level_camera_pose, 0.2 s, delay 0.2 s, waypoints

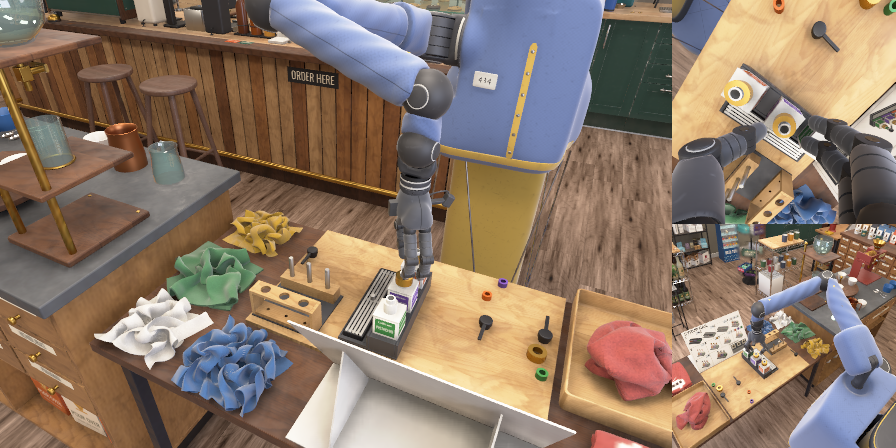R 149 628 789, 0 100 -1, 15 -1 -99, 49, tips 0 -34 176, 15 41 178, -15 34 178. Base. Camera 803, -1 56 83, 100 1 0
R537657447500600499515499401049t500500500i500500500m500500500 B500500500

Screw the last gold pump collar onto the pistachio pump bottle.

R545652443500600499566499425047i500492500
